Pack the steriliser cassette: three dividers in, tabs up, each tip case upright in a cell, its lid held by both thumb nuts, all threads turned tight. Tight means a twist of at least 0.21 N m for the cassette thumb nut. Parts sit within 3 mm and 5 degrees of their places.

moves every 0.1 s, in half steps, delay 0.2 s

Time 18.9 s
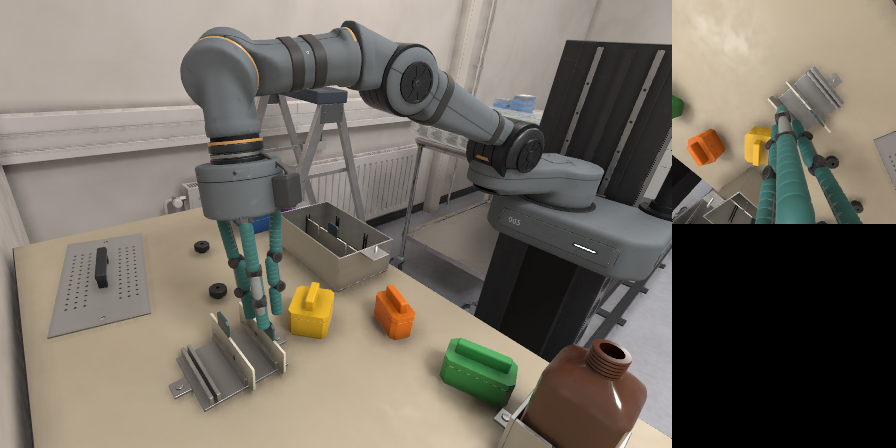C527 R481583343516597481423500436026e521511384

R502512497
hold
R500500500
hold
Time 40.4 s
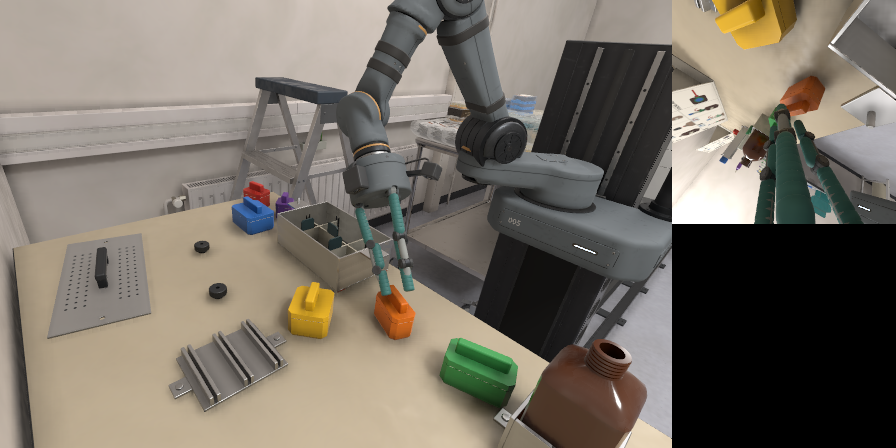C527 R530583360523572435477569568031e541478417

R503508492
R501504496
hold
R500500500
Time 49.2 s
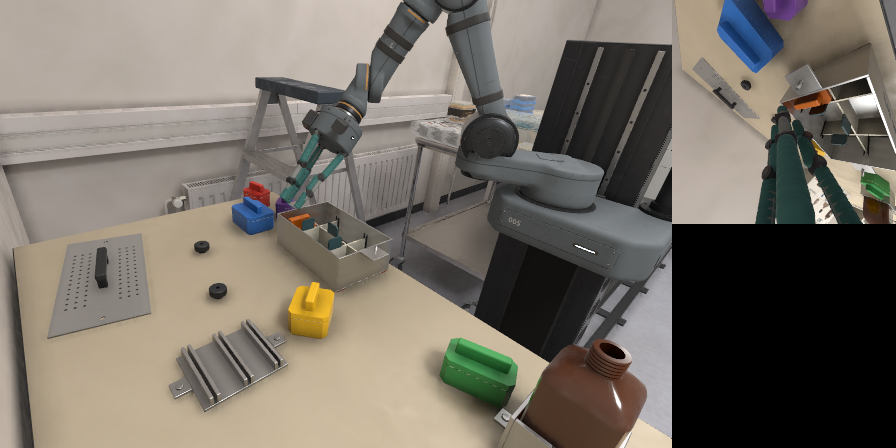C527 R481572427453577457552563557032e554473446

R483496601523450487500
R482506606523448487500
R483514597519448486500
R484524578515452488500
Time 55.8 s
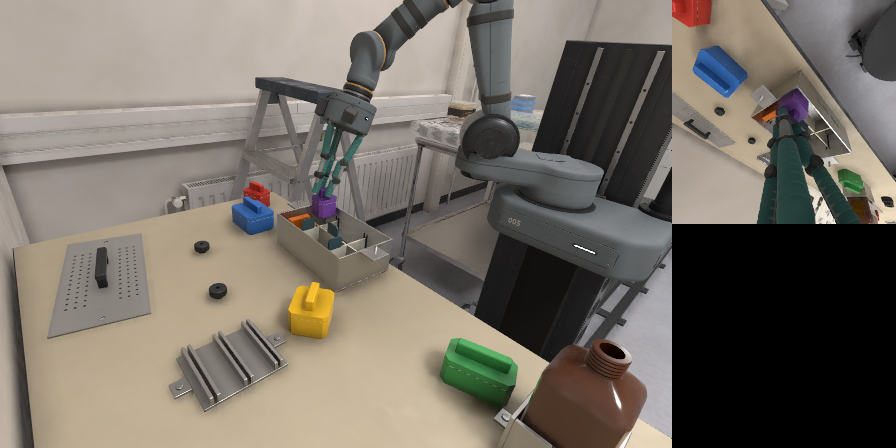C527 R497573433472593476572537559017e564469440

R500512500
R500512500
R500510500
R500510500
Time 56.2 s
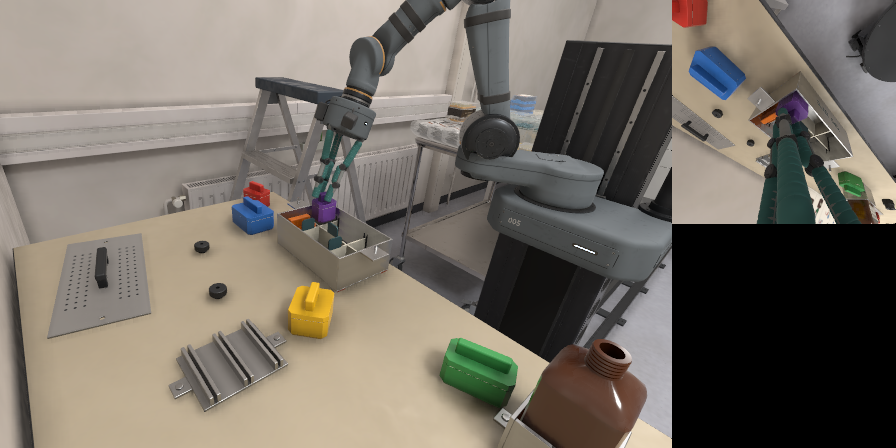C527 R497576433471593476572537559017e562469440

R501512498
R503512499
R500510500
R500510500
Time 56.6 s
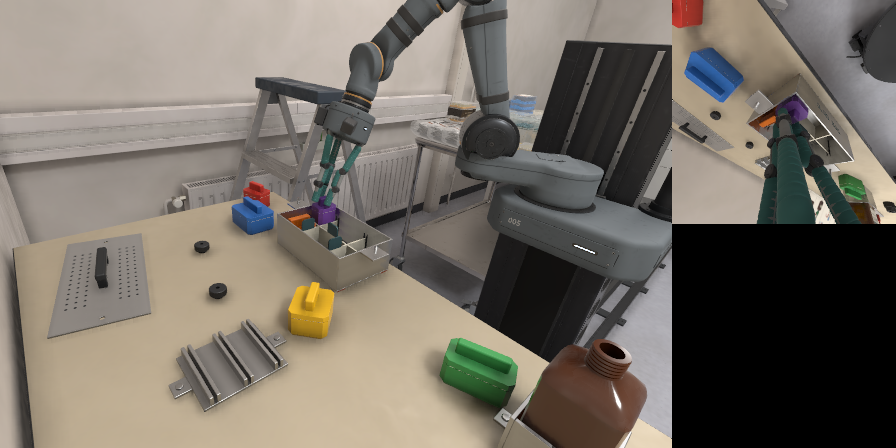C527 R497578433471593476572537559017e560470441

R500512500
R500512500
R500510500
R500510500
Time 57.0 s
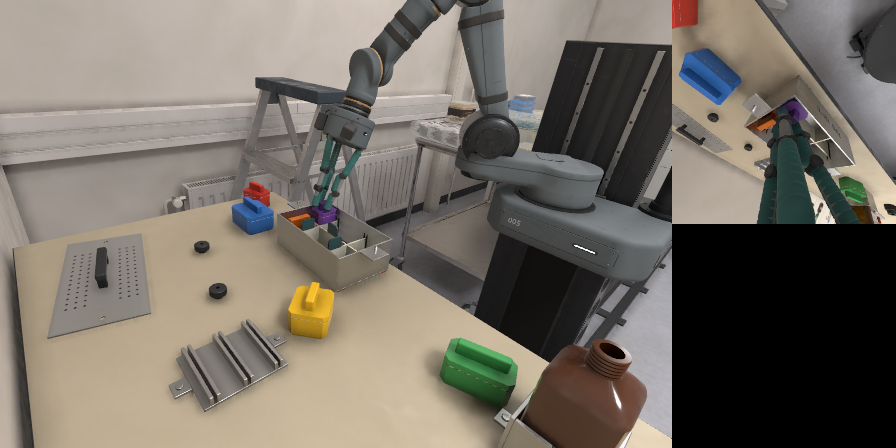C527 R497581433471593476572537559017e559470441

R500512500
R500512500
R500510500
R501510498
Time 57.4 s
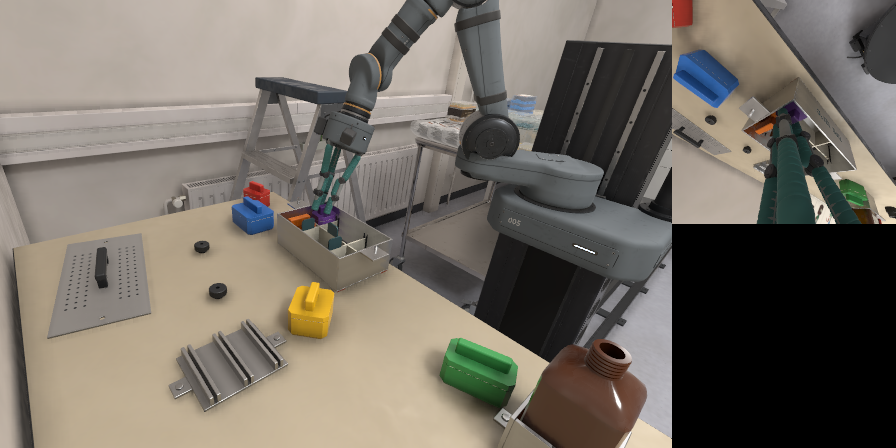C527 R497583433471593476572537559017e557471442

R500512500
R500512500
R500500500
R501500498
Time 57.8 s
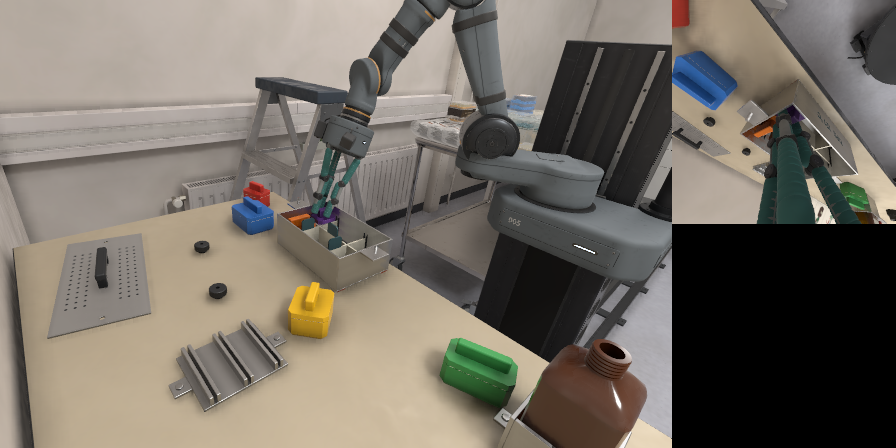C527 R497584433471593476571538559017e556472443

hold
hold
hold
hold
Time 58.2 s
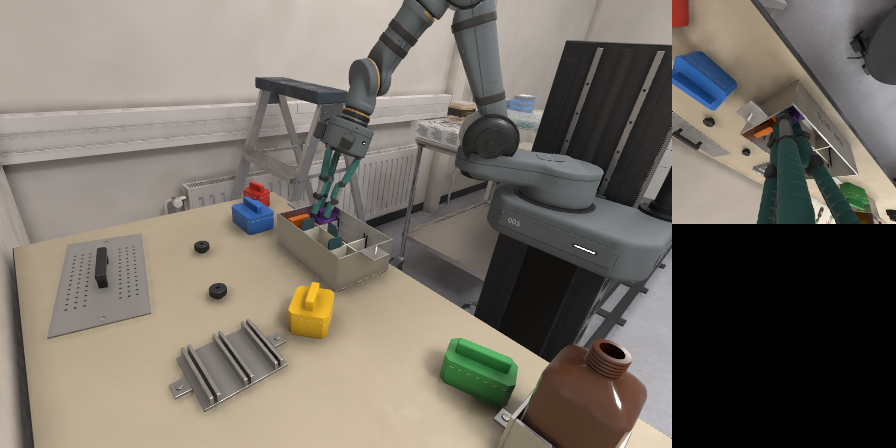C527 R497584433471593477572537559017e556472442

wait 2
R500502500501500498500
R500504500
R500504500
R500504500
hold
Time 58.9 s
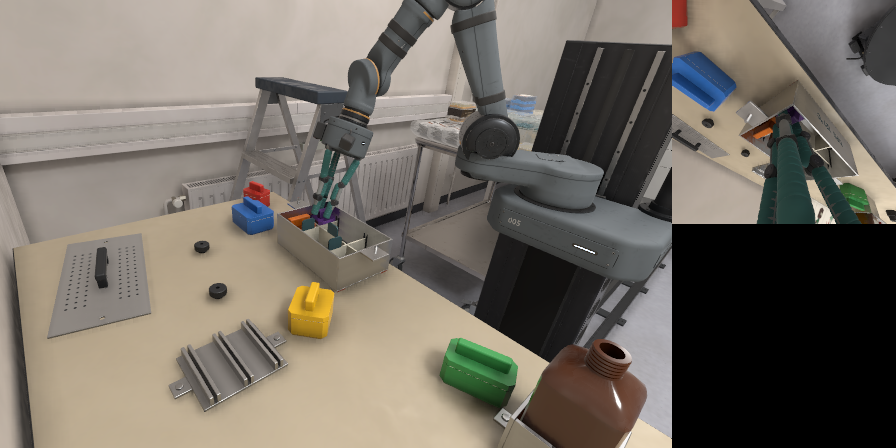C527 R497585433472593477572536559017e555472442

hold
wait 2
R501498498500500500510
R501498498500500500503
R501498498
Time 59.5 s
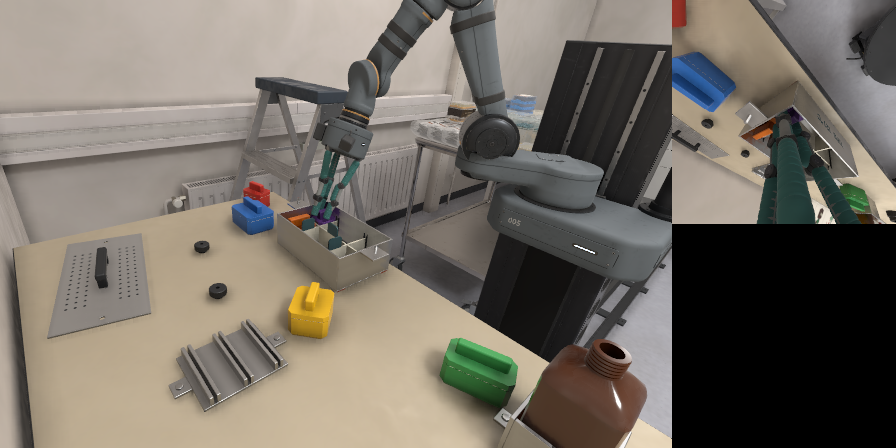C527 R497585433472593477572536559018e555472442

R500490500
R500478500
R500464500
R494454501501500498519
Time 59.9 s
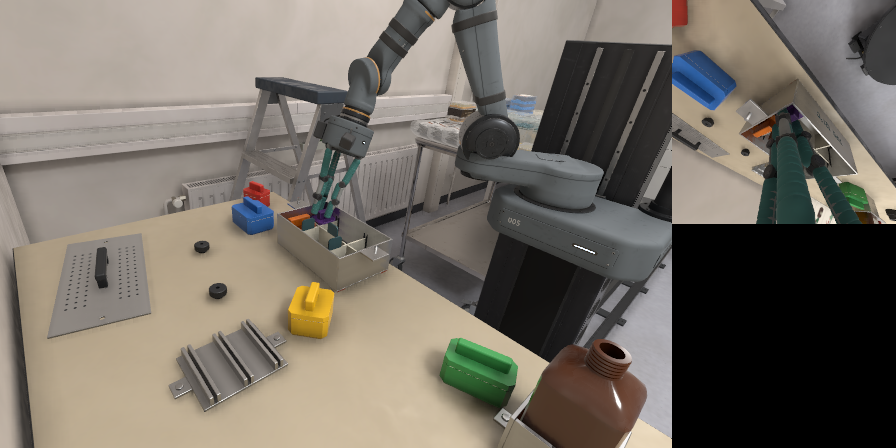C527 R497582433472593477572536559020e557471441

R470454509506498492500
R441460516510498485500
R414478524515500481500
R399494529517500482500
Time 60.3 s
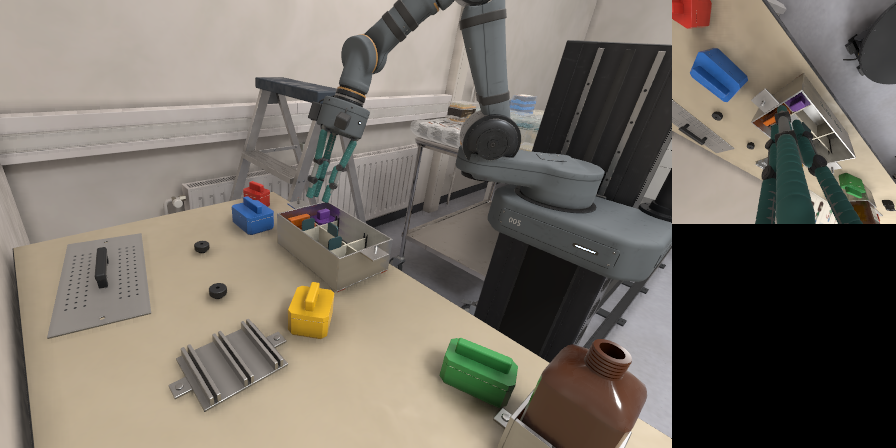C527 R489572435479596482574528562038e556471439

R399506529516500484500
R405512527513500485500
R416516521513500487500
R428520517512500489500
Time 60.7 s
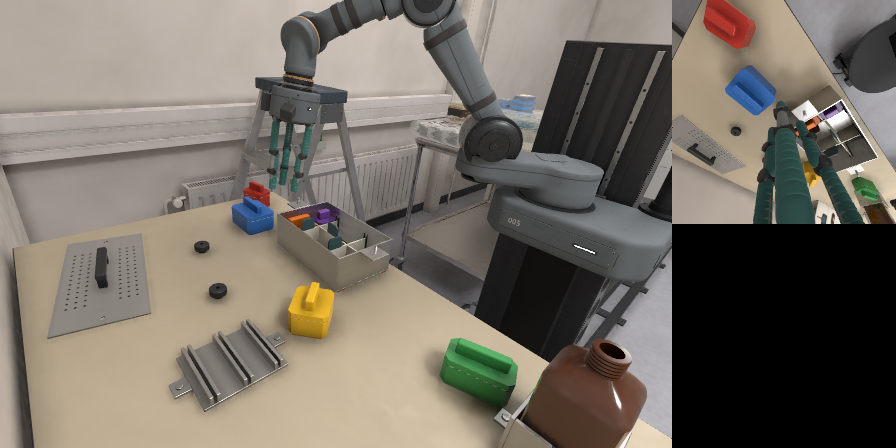C527 R470572441491599491576512564039e533485438

R446518512510500492500
R464518510507498493500
R481514504505498496500
hold
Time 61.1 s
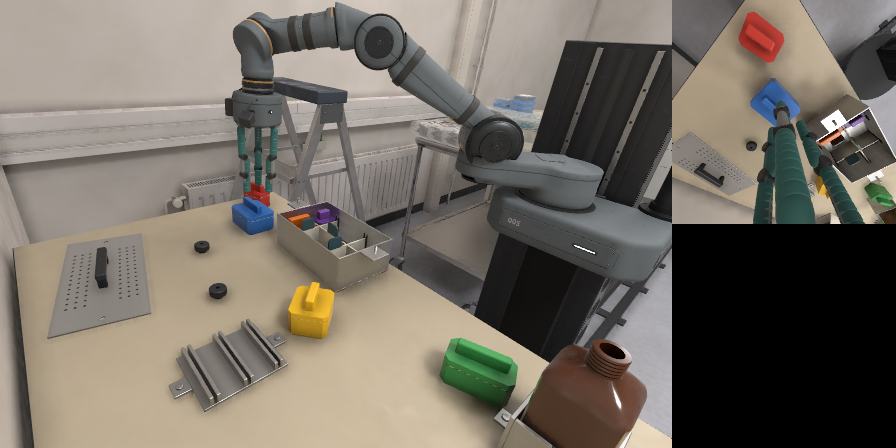C527 R458576444500600499576500564039e517503438

hold
hold
hold
R499504502
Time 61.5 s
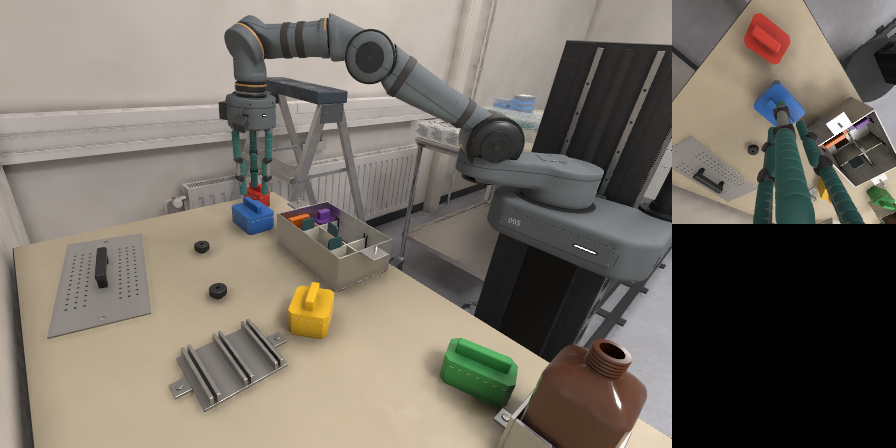C527 R458577444500600500576500565039e516505437

R499518502
R498532503
R496534502
R497530501
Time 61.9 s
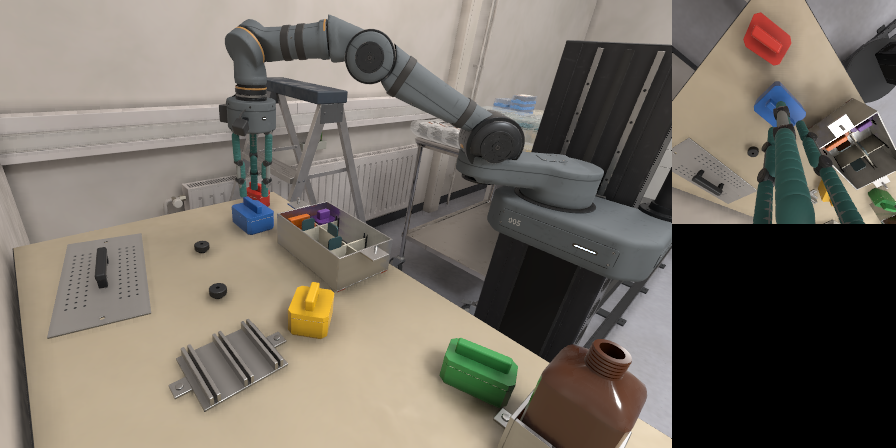C527 R457582444500600500576500565039e516506438

R500526500
R502522501
R500512500
hold
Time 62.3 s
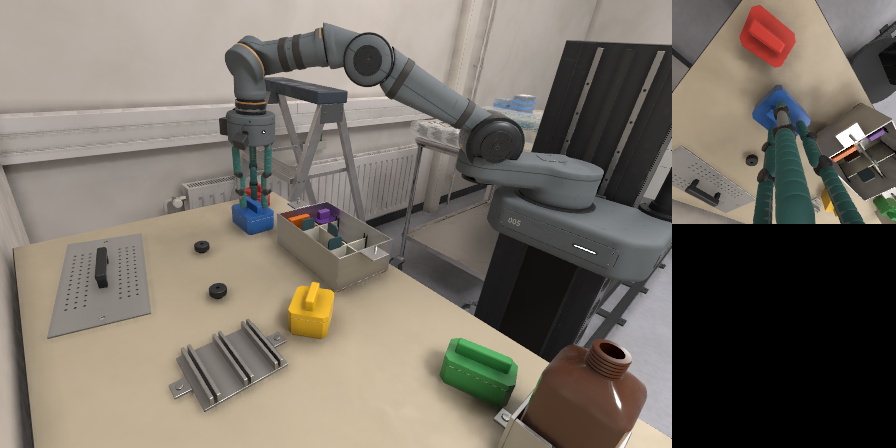C527 R457587444500600500576500564039e515507438

hold
R500500500500500500460
hold
hold
hold
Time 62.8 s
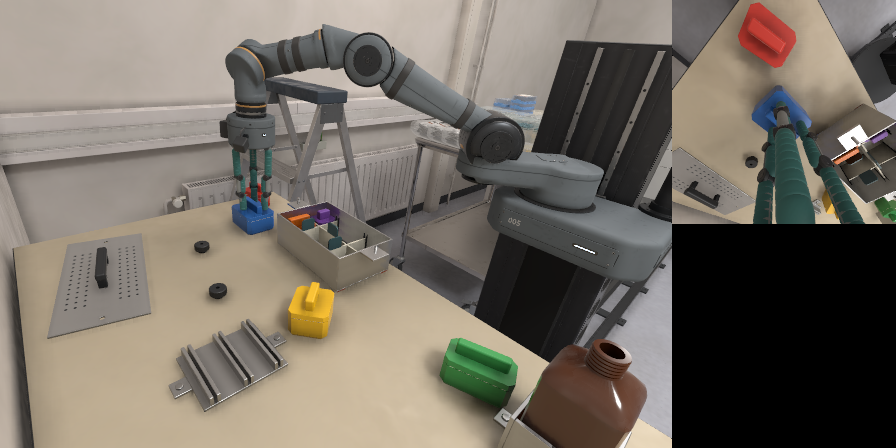C527 R457587444500600500576500564035e515507438

hold
hold
hold
hold
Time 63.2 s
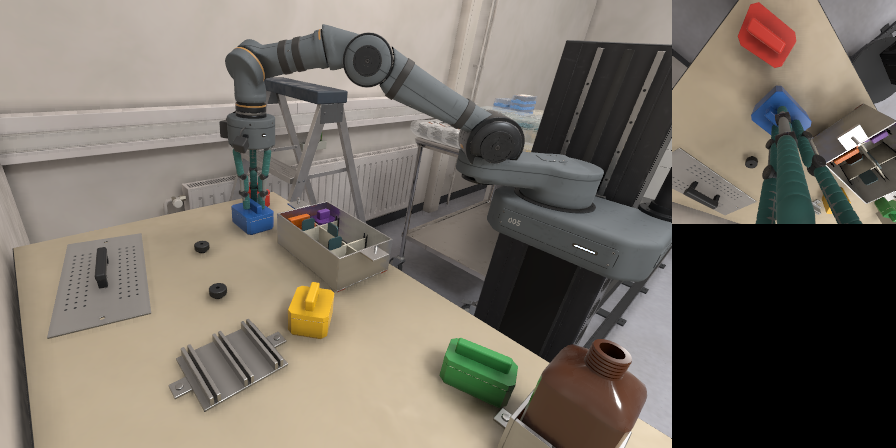C527 R457587444500600500576500564023e515507438

hold
hold
R500472500
R504442498
R515412488
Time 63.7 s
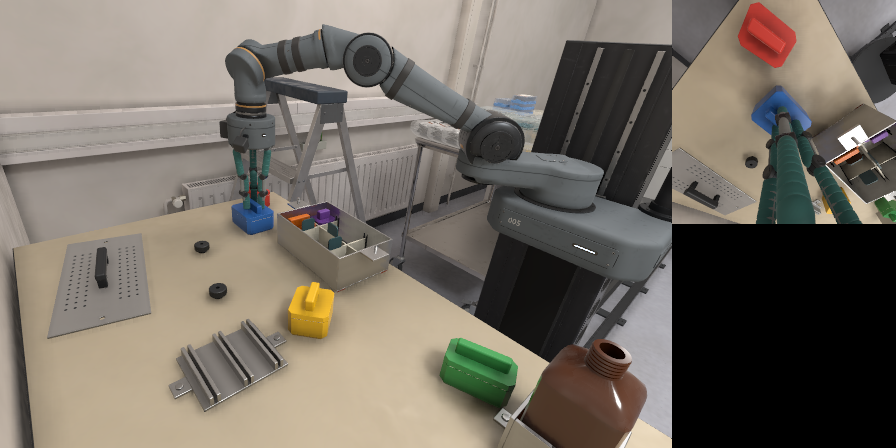C527 R457585444500600500576500565022e515506438

R528400476
R549404459500502500500
R571424441
R587450428501502498500
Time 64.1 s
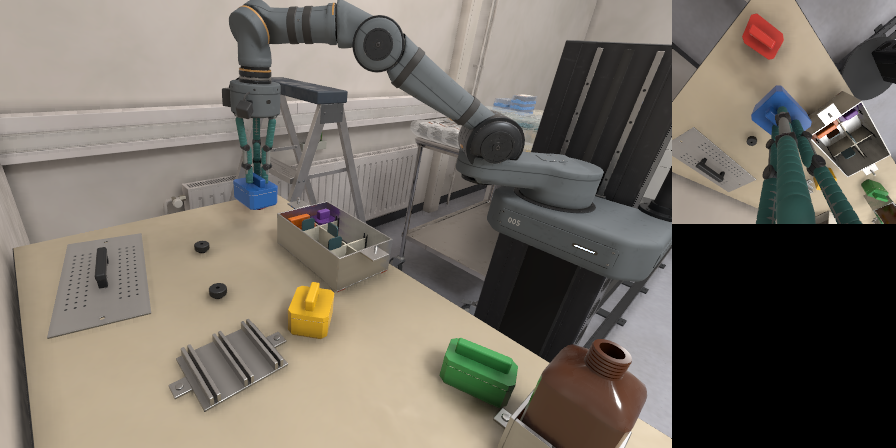C527 R465563438499600500577501564022e522495434

R594478421e586424461
R596502418499502497500
R592518424
R578526434499502497500
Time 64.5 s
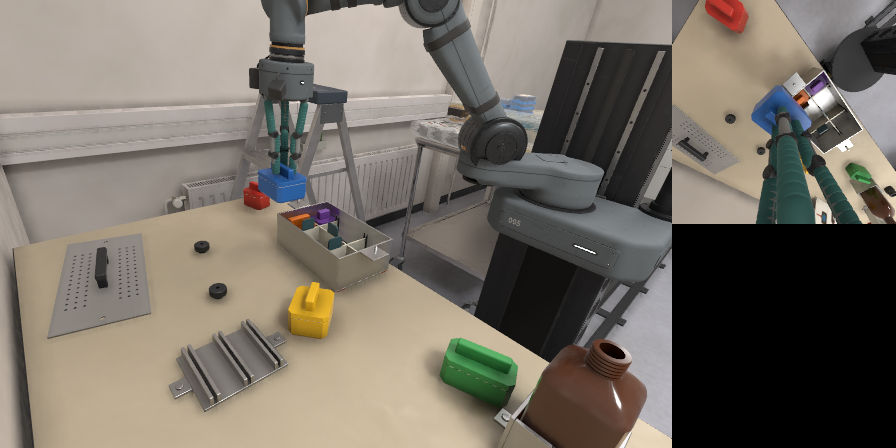C527 R485560422498600500578501563022e541477426

R561528449499502497500
R541526467
R525520481
R511510491
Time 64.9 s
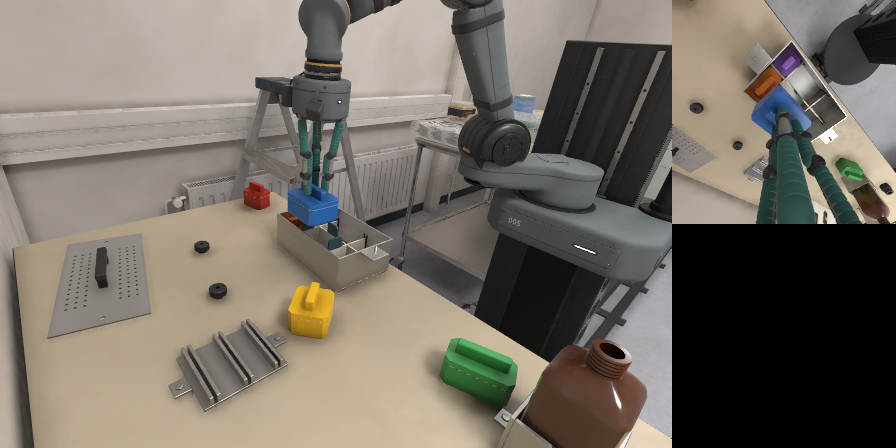C527 R497566412499600500579500562022e552472421

hold
hold
R500500500
hold
hold
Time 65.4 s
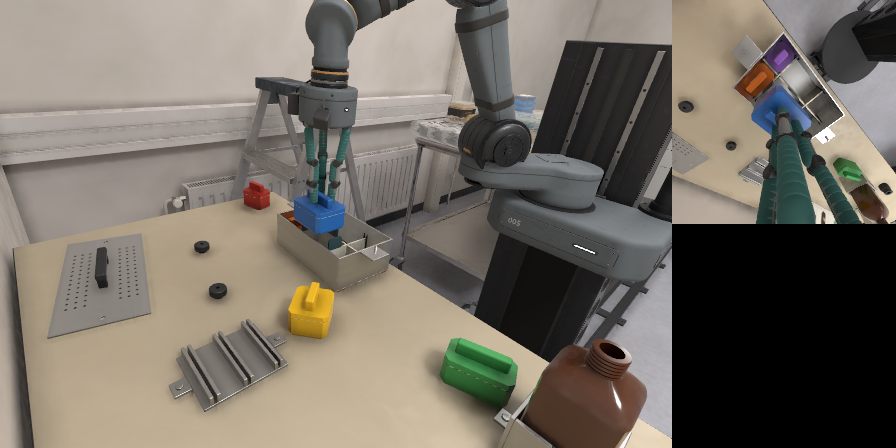C527 R497566412500600500579500562022e552472420

R500500500
R500502500
R499506502
R499508502
R502510501
R502510501
R500510500
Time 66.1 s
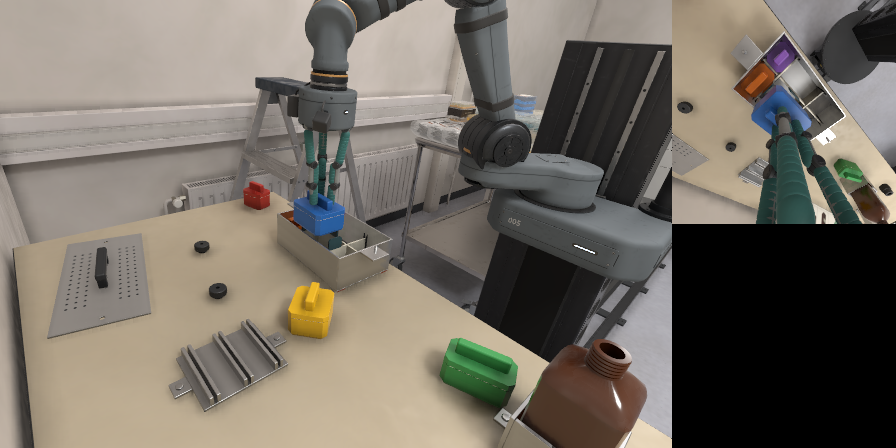C527 R497568412500600500579500562022e551472420

R500512500
R500512500
R500510500
R500510500
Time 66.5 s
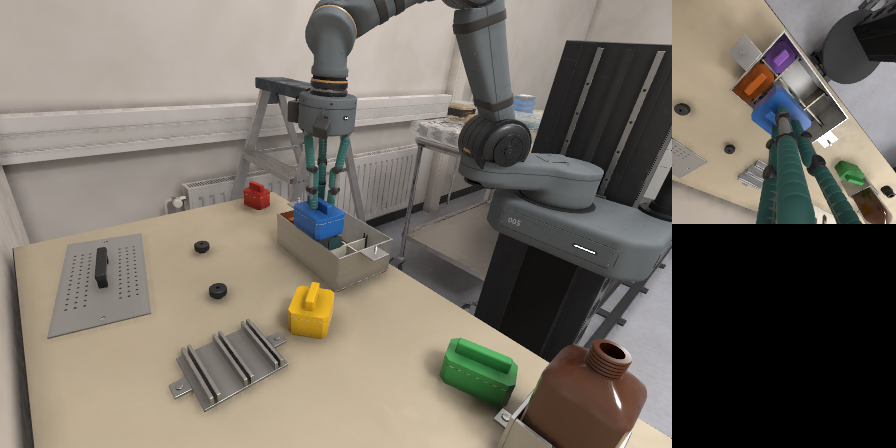C527 R497570412500600500579500562022e551473420

R500512500
R500512500
R500510500
R500510500
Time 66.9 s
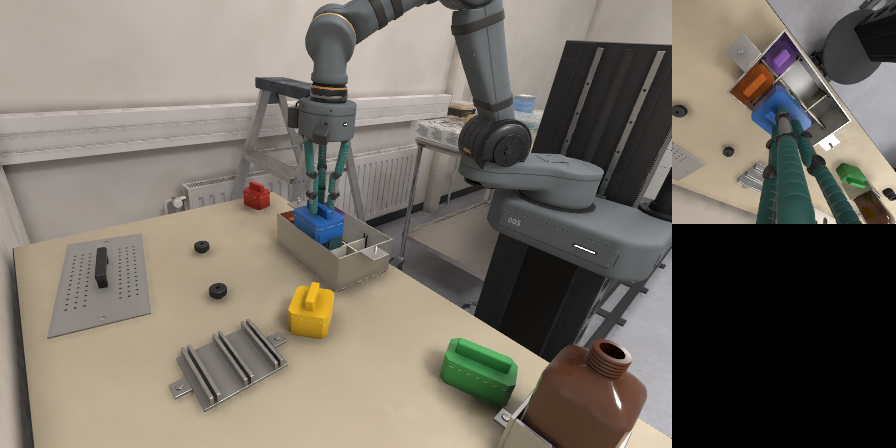C527 R497573412500600500579500562022e549473420

R500510500
R500512500
R500512500
R500510500
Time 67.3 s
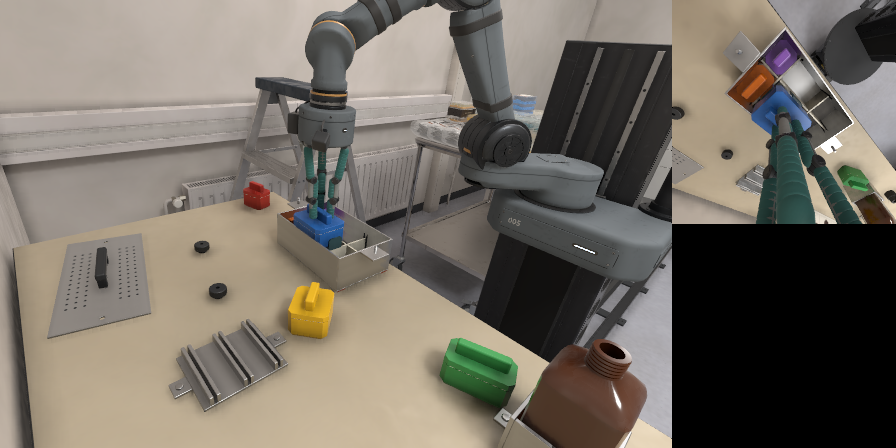C527 R497576412500600500579500562022e548474419

R500510500
R500510500
R500512500
R500512500
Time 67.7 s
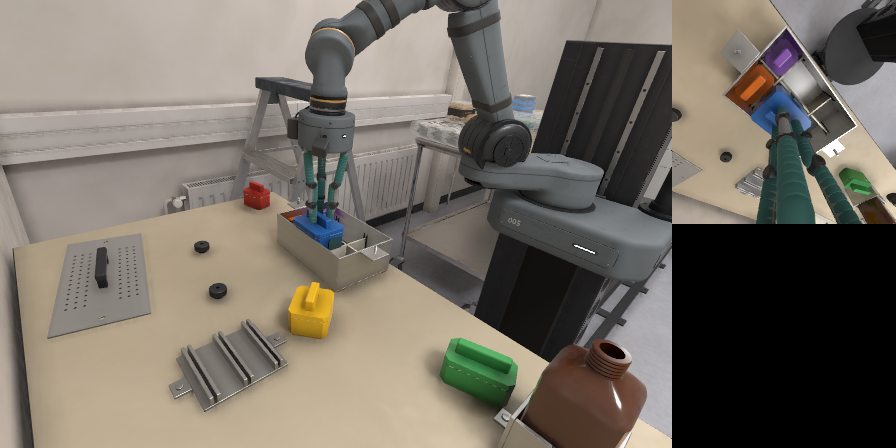C527 R497578412500600500579500562022e547474419

R500510500
R500510500
R500510500
R500512500
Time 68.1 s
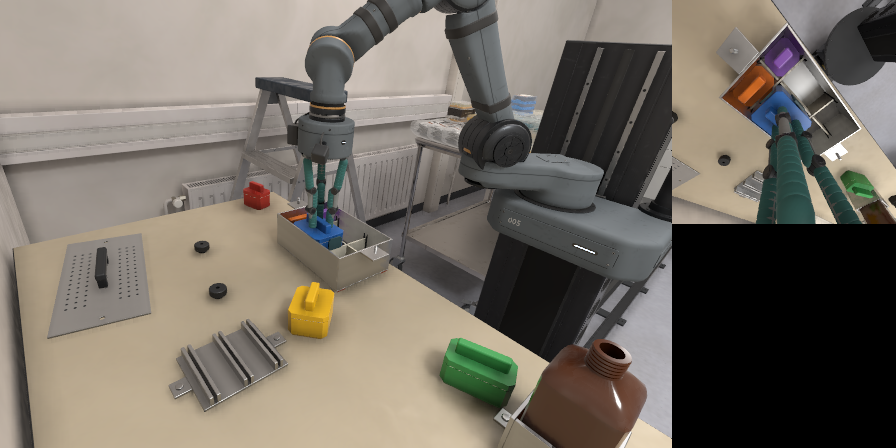C527 R497580412500600500579500562022e546475419

R500512500
R500510500
R500510500
R500510500
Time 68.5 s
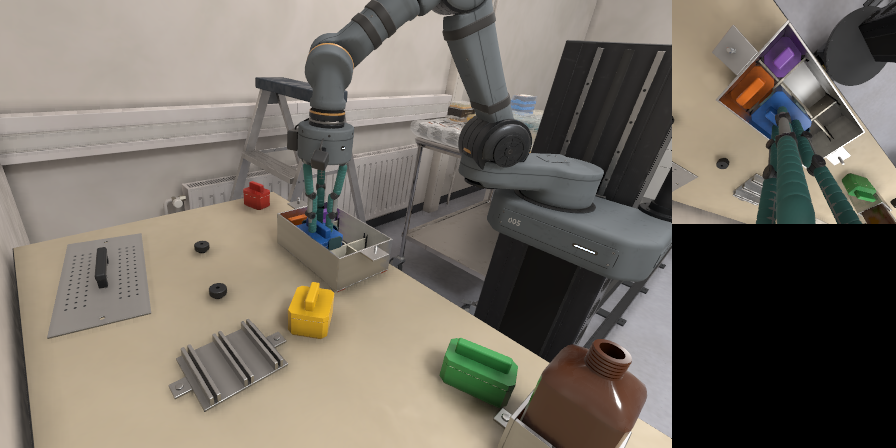C527 R497583412500600500579500562022e545475419

R500510500
R500512500
R500512500
hold
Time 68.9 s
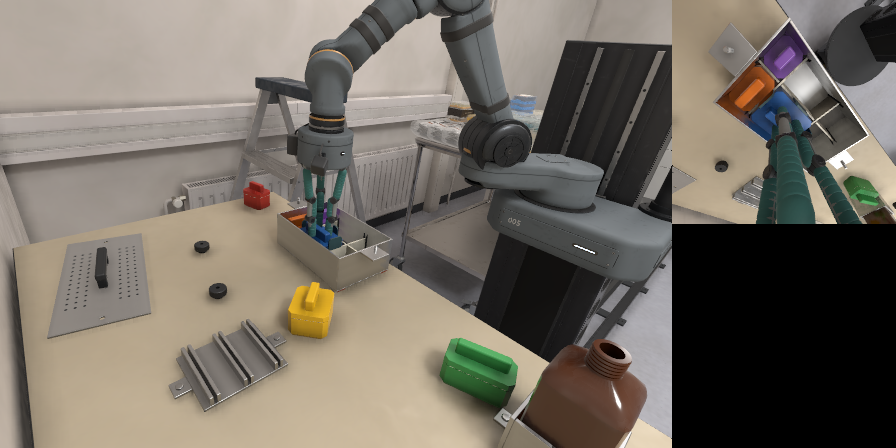C527 R497586412500600500579500562022e544476419

R500500500
hold
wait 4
R500500500500500500510
R500500500500500500506
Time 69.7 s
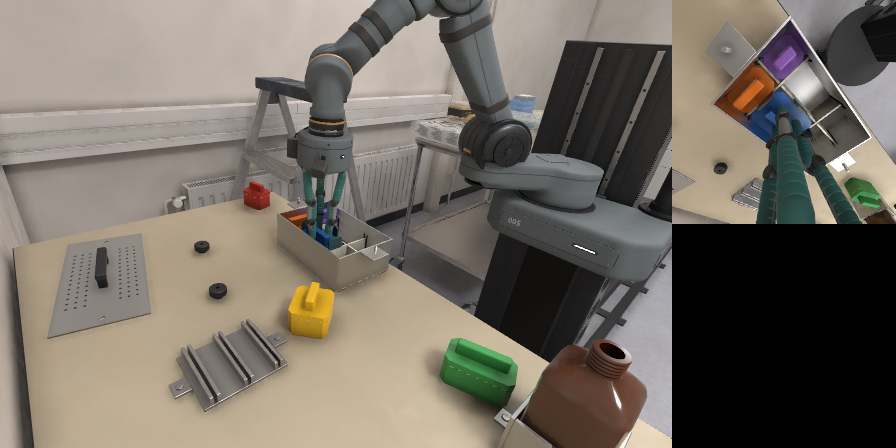C527 R497586412500600500579500562022e543476418

hold
hold
R500496500
R501474498500502500500
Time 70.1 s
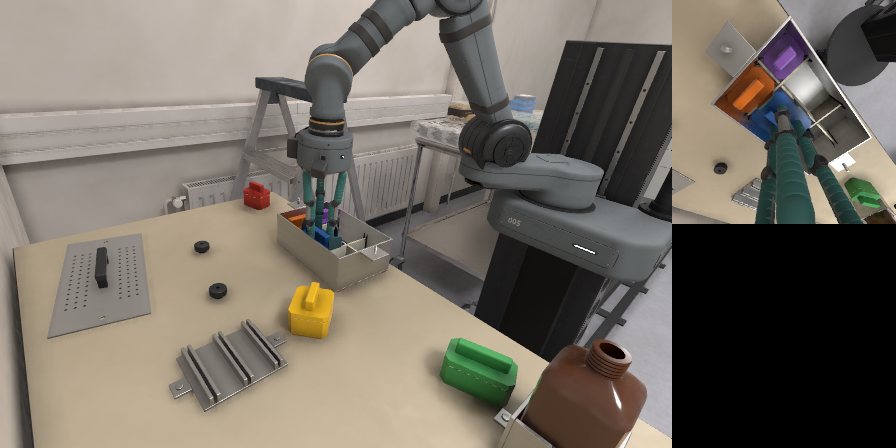C527 R497586412500600500579500562028e543476418

R501454488500508500511
R500456450500528500500
R498470410500546500500
R499482384500552500500
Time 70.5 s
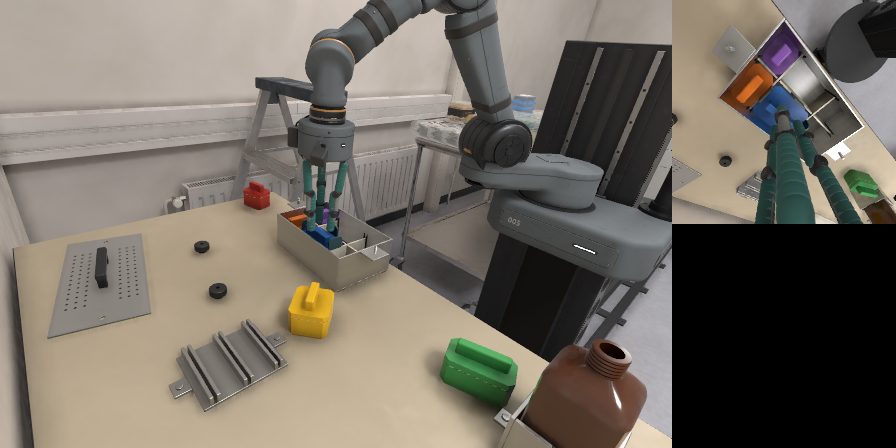C527 R497579408499600500584501554034e547474416

R499490376498550499500
R499494379498548499500
R499496384500548500500
R500500396500544500500
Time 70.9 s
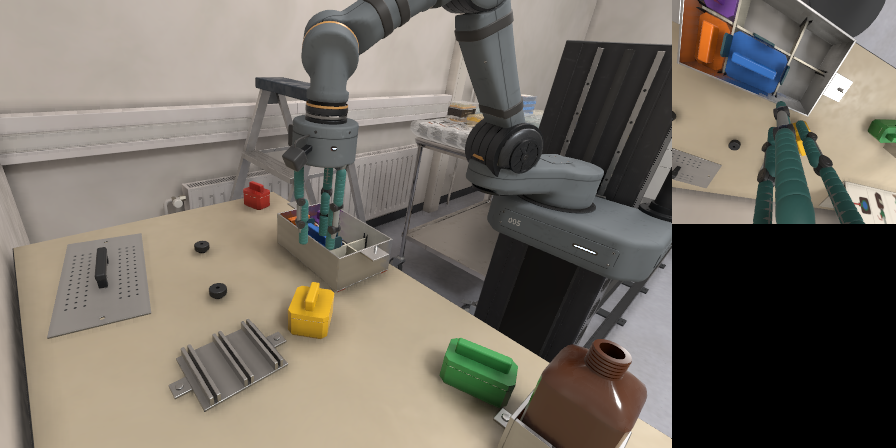C527 R497576382500600500598500519039e547476401

R501504416500538500500
R498508446499530502500
R498508467497520501500
R500506486497512501500
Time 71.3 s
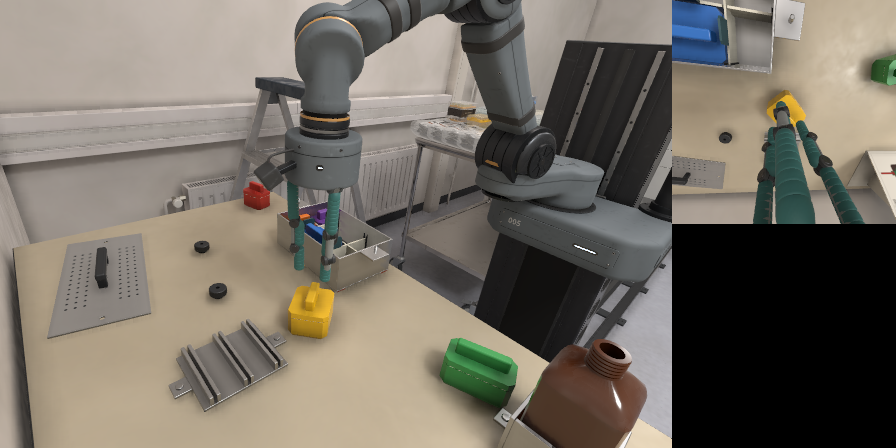C527 R497577363500600501599500488039e545480388

hold
hold
hold
R499518497500502500500
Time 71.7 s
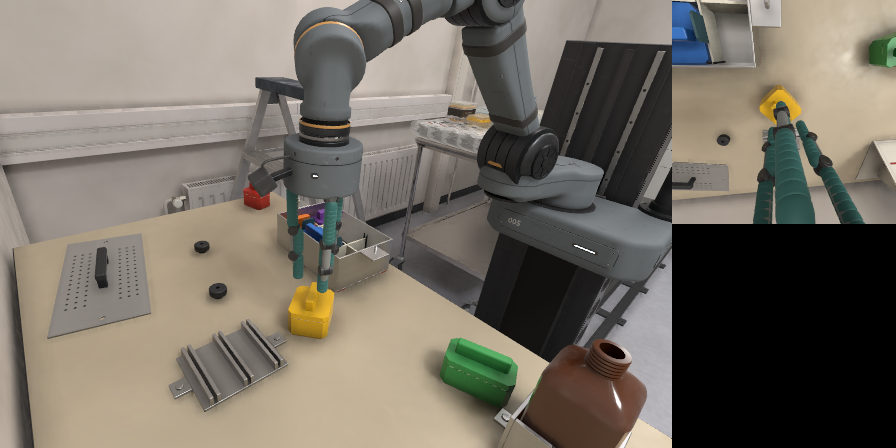C527 R497577361500600500599500485039e545481387

R501534496500504500500
R501538496
R501530498500502500500
R500526500
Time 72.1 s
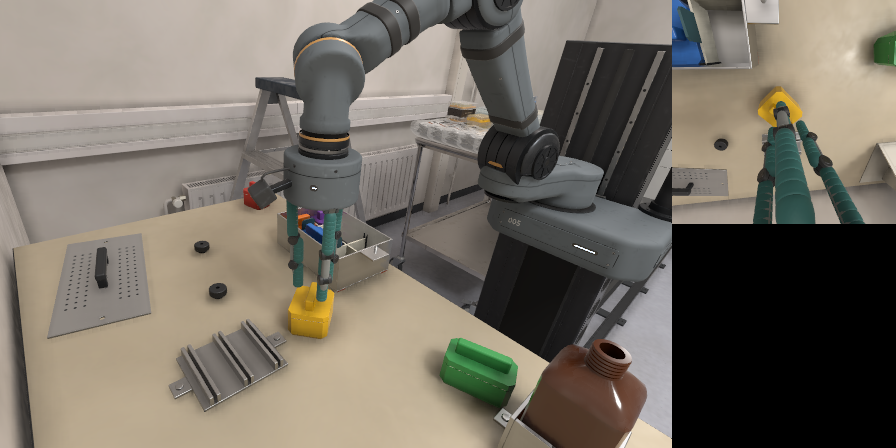C527 R497584361500600500598500483039e543482386

R500520500
R500512500
R500504500
hold
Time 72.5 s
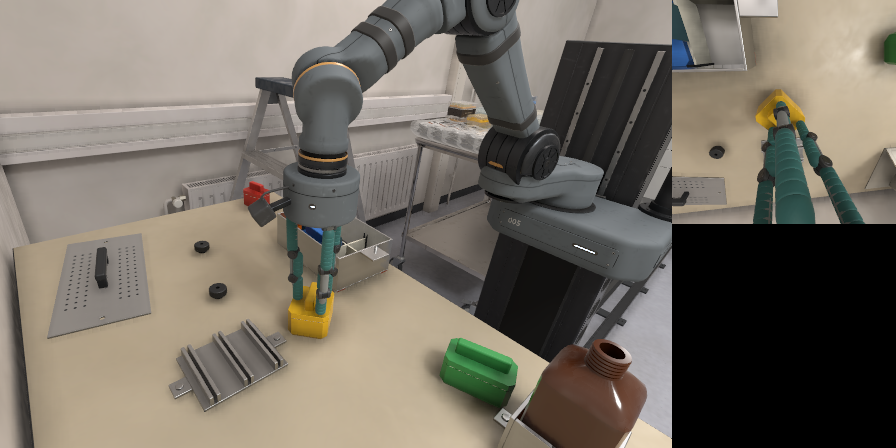C527 R497587361500600500598500482039e542484385

R500500500500500500461
hold
hold
hold
hold
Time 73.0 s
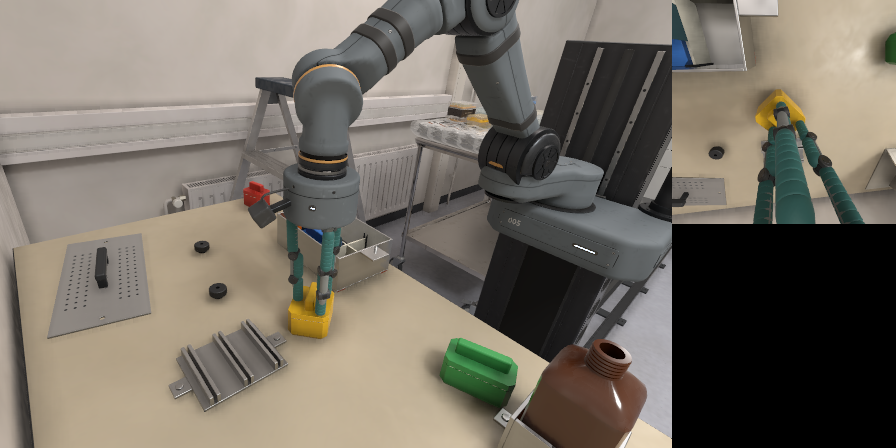C527 R497587361500600500598500482028e542484385

hold
hold
hold
hold
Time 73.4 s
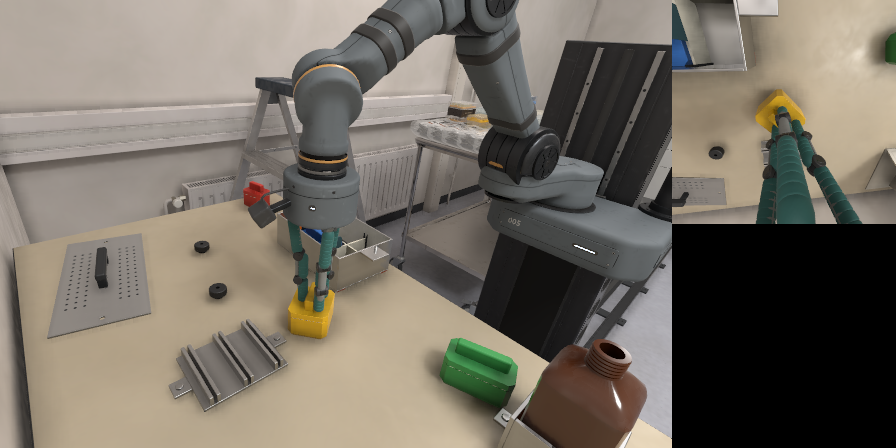C527 R497587361500600500598500482022e542484385

hold
R502478501500502500500
R502450504500506500500
R506424516500514500500
R512412532500524500500
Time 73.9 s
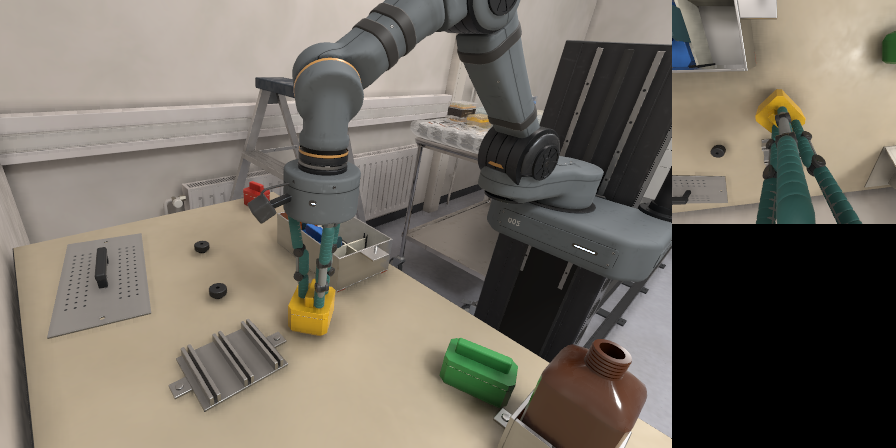C527 R498580361500600500598500479022e544482386

R520418557500536500500
R529434579499546497500
R534460593499552497500
R535484596501552498500e543476555
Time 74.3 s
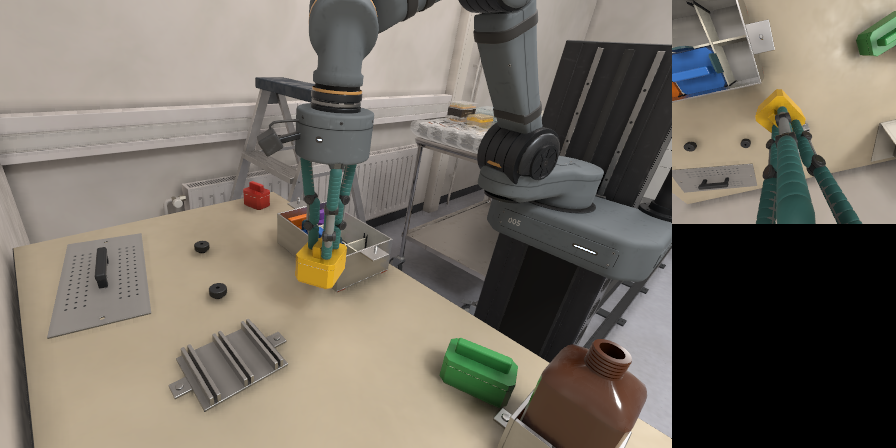C527 R503564375499600498588500452022e554474395

R532504582501548498500
R526514566501542498500
R517518543501530498500
R509516523501520498500
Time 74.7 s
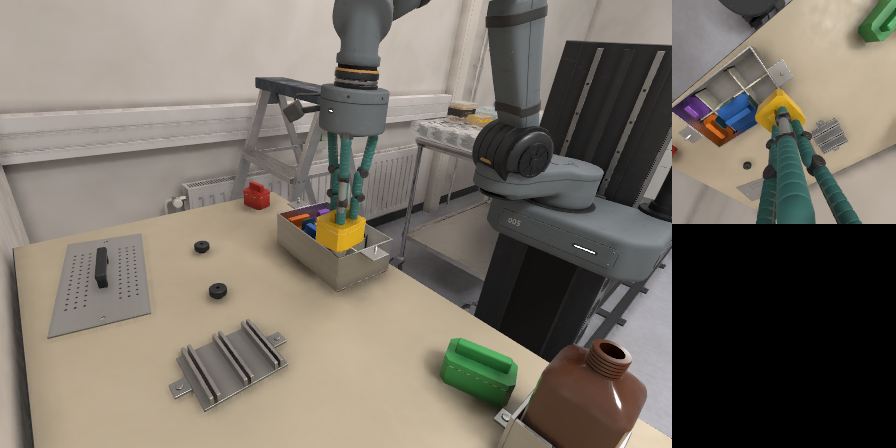C527 R508565390499600498569499428022e562470405

R503508509
R502502504502504501500
R500500500502502501500
hold
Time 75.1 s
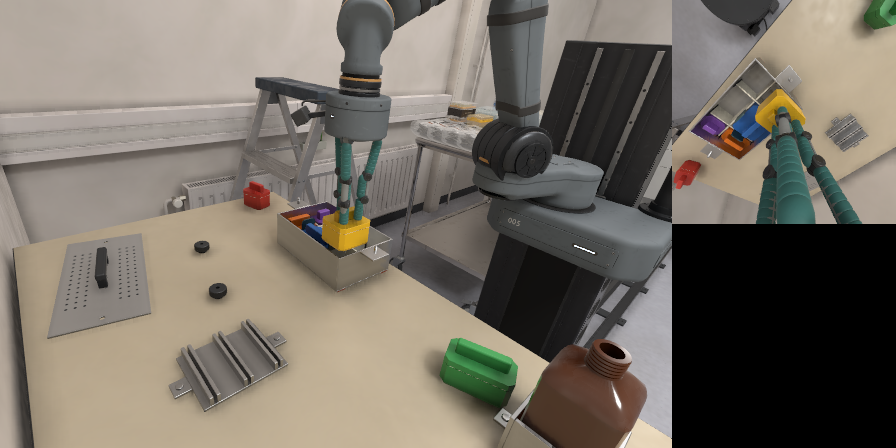C527 R509567393500600499562500421022e562470406

hold
R500500500
hold
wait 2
R499502502
